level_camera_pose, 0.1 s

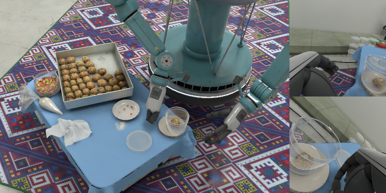R 48 834 691, -3 100 -2, -39 -3 -92, 0, tips 18 38 106, 19 53 108, 6 44 69. L 235 813 642, -73 66 18, 24 0 97, 92, tips 15 7 124, 21 -100 125, 4 -100 125. Camera 851, 1 72 70, 100 -2 0
R512709423497600498461497408000t500500500i500500500m500500500 L559703411427566518524500597092t500500500i500500500m500500500

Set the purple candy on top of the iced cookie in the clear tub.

R513709423497600498461497408000t500502499i500498499
